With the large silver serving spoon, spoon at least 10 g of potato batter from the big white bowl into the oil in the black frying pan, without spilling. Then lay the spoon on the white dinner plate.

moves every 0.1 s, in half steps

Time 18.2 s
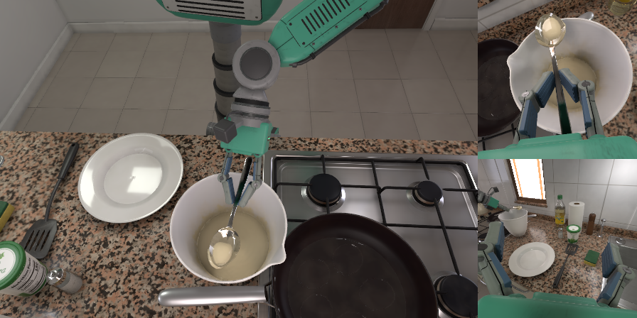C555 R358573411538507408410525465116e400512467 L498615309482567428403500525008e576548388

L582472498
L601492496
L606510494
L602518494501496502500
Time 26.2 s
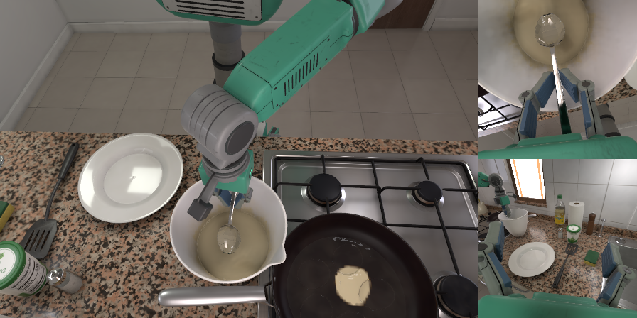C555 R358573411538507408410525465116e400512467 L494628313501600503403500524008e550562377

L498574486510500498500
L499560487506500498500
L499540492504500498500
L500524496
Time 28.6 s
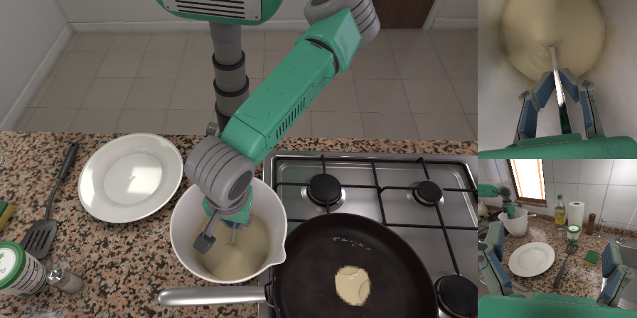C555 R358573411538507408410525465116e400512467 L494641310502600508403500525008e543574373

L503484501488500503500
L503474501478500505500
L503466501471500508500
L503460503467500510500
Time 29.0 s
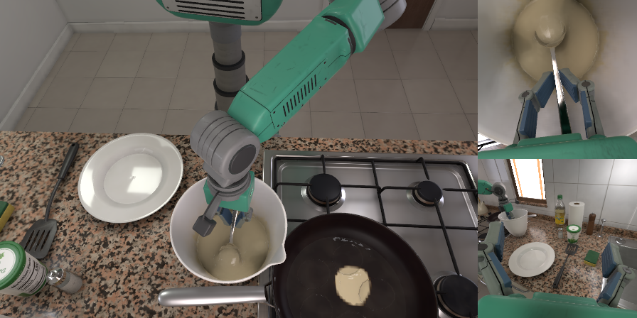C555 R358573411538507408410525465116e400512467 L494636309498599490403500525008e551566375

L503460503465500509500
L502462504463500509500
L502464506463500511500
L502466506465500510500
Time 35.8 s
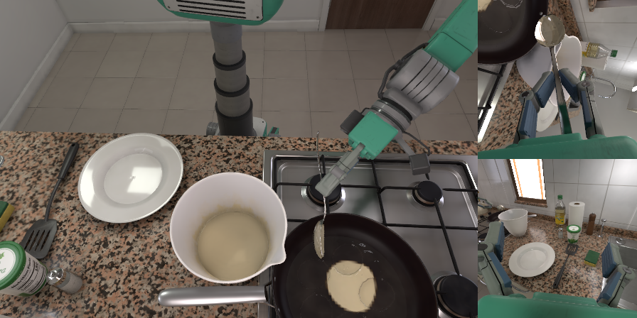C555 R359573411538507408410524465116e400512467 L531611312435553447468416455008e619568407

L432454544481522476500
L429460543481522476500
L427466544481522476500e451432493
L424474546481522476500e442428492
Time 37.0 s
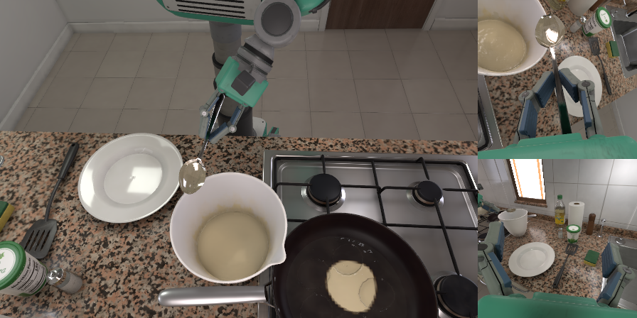C555 R358573411538507408410525465116e400512467 L482607338444566451419443516008e572524408

L431534536482522477500e453522461
L434538533479522476500e448524459
L435540532482520477500
L435544532482520477500
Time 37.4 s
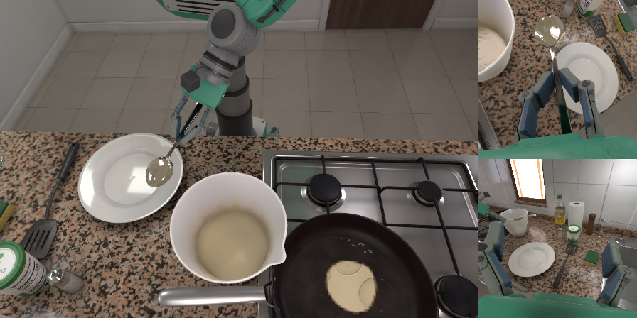C555 R359573411538507408410525465116e400511467 L469615344448569450415460534008e560528400

L436548529481522476500
L438550529481522476500
L440552528482522477500
L440558528482520479500
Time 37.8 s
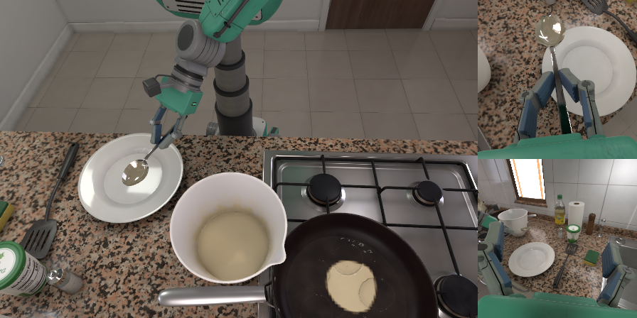C555 R358573411538507408410525465116e400511467 L453629351453572448417484554008e542532396

L442560527483518481500
L442564527487514484500e407542492
L442568527489510489500e412550492
L444572526493506494500e423560487
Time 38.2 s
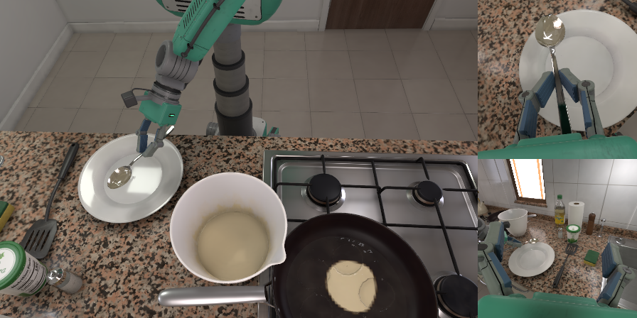C555 R358573411538507408410525465116e400511467 L440642356456572446422498562008e522541394

L449570524497504497500
L460562519
L473550514
L488536507
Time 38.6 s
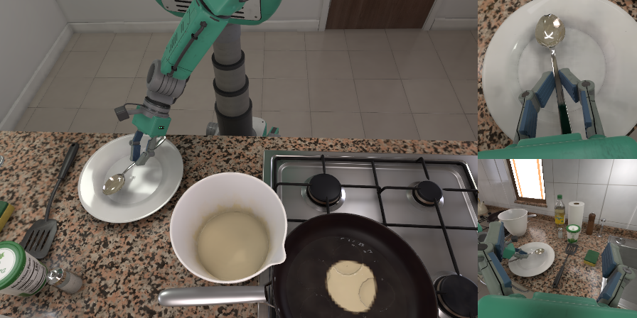C555 R358573411538507408410525465116e401511467 L430658360456572446423500563008e511554391

L498524505
L503514503
L503508503
L503502501
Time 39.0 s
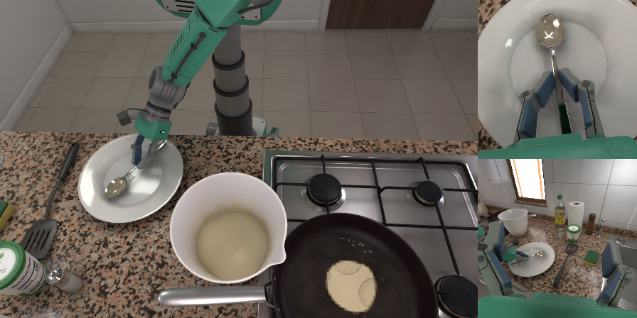C555 R358573411538507408410525465116e401511467 L430661360456572446423500564008e510558390

hold
hold
hold
hold
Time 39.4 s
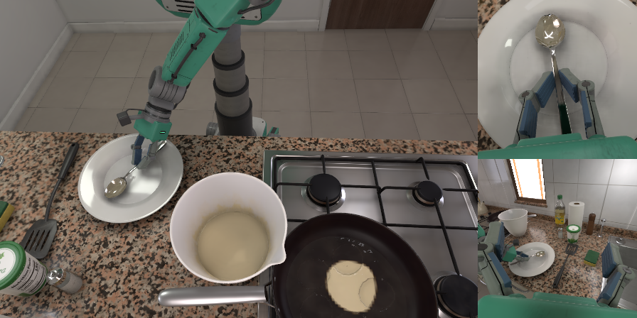C555 R358573411538507408410525465116e401511467 L430662360456572446423500563008e509558390

L504496500
L506498499
L506498499
hold
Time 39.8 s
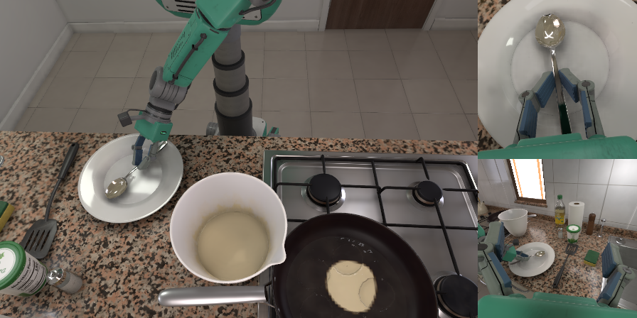C555 R358573411538507408410525465116e401511467 L430662360456572446423500563008e510558389

hold
hold
hold
hold
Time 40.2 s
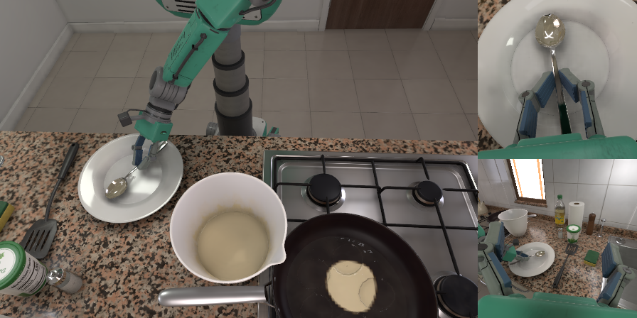C555 R358573411538507408410525465116e401511467 L430662360456572446423500563008e510558389

L503498503500500500540
L503498503500500500540
L503496501500500500540
L503496501500500500540
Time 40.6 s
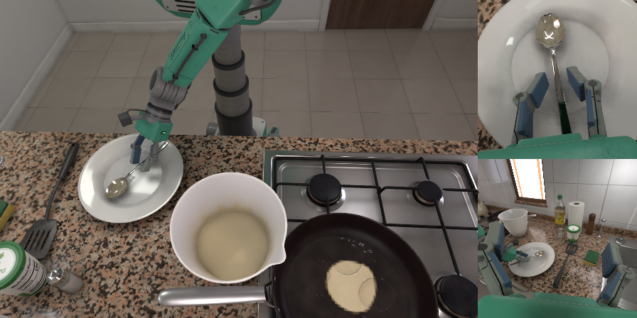C555 R358573411538507408410525465116e401511467 L430662360456572446423500563042e510558389

hold
hold
hold
L503490503
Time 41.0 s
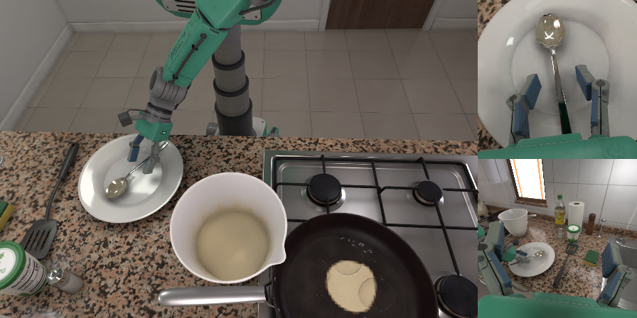C555 R358573411538507408410525465116e401511467 L431662360456572446423500563050e510558389

L506480504
L507466506
L508452509e506460519
L512434512e511444530
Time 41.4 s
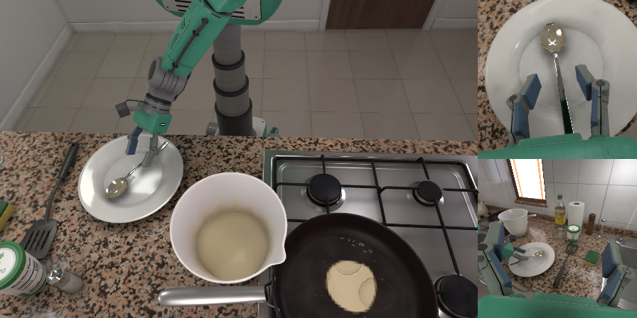C555 R358573411538507408410525465116e401511467 L431655361456572446423500563050e512552392

L513420514e518434536
L515408515e521428543
L515404515
L513414516
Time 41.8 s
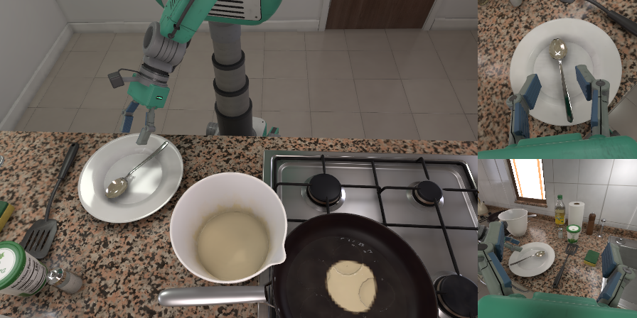C555 R358573411538507408410525465116e401512467 L434634364456571446423500563050e517536401

L510430513
L508450508
L507468506
L505484502
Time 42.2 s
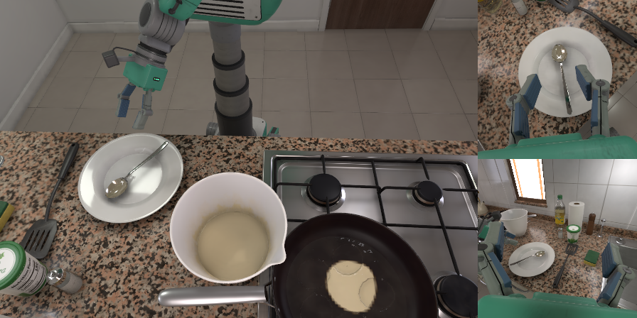C555 R358573411538507408410525465116e401512467 L435625366456572446423500563050e521528408

hold
L503498501
hold
hold
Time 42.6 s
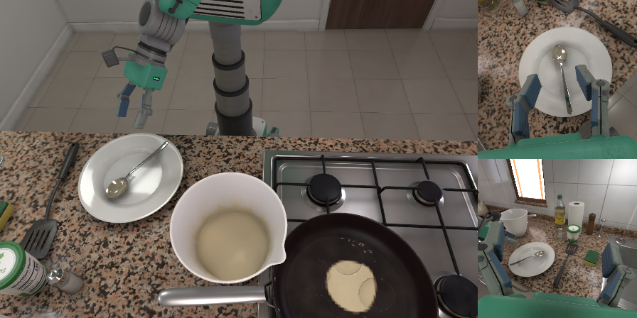C555 R358573411538507408410525465116e401512467 L435625366456572446423500563050e521528408

hold
hold
hold
hold
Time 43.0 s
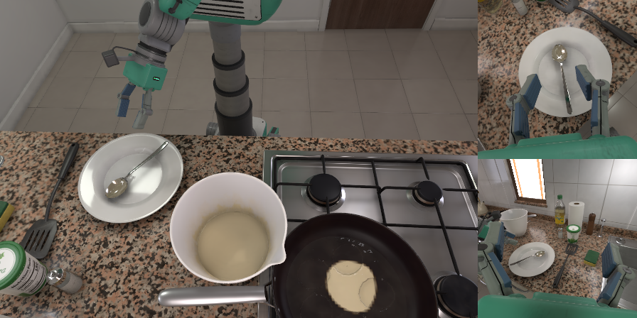C555 R358573411538507408410525465116e401512467 L435625366456572446423500563050e521528408

hold
hold
hold
hold
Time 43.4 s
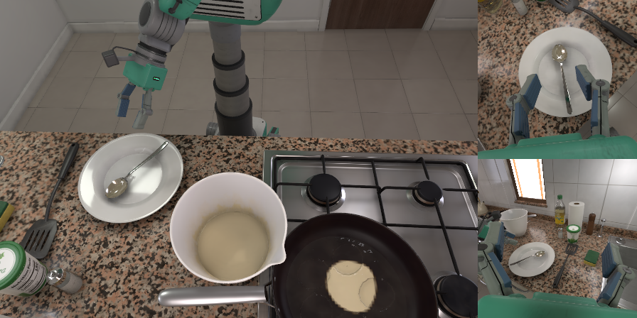C555 R358573411538507408410525465116e401512467 L435625366456572446423500563050e521528408

hold
hold
hold
hold
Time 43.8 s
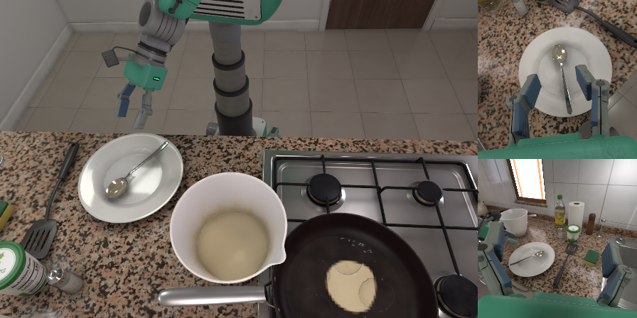C555 R358573411538507408410525465116e401512467 L435625366456572446423500563050e521528408

done
